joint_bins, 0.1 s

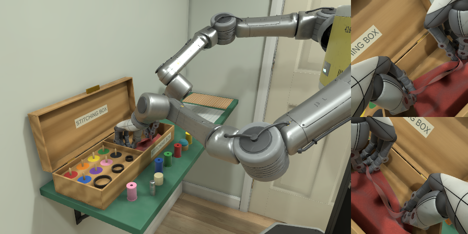R joints 86 25 -103 68 -125 49 -94, 734 -20 27, 4 0 -100, 100 -5 4, 0, tips 17 43 135, 25 55 136, 6 55 136, -11 51 132. L joints 46 29 -49 81 36 -54 26, 770 111 30, 6 -3 -100, -89 45 -7, 0, tips 18 -48 132, 24 -63 135, 6 -59 135, -11 -58 131. Torso joints 740. Base. Camera 490 875 498, 14 -91 -39, -99 -17 3

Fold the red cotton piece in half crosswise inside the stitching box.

128 128 128 127 128 128 127 0 128 123 130 129 131 130 128 129 129 128 128 128 128 128 128 128 128 128 128 0 128 128 128 128 128 128 128 128 128 128 128 128 128 128 128 128
